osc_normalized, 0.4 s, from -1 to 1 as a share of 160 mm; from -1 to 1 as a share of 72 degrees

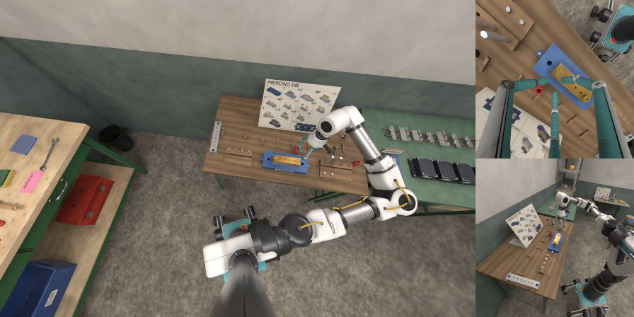R 380 -462 136, 0 1 -100, 21 98 1, 30, tips 0 -22 199, 18 10 199, -18 11 199. Base. Camera 134 -25 938, 36 -9 -93, -26 -97 -1

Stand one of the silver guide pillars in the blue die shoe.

[-0.176, -0.539, 0.047, -0.003, -0.004, 0.207, 0.65, 0.000, 0.000, 0.000, 0.000, 0.000, 0.000, 0.000, 0.000, 0.000, 0.000, 0.000, 0.000]
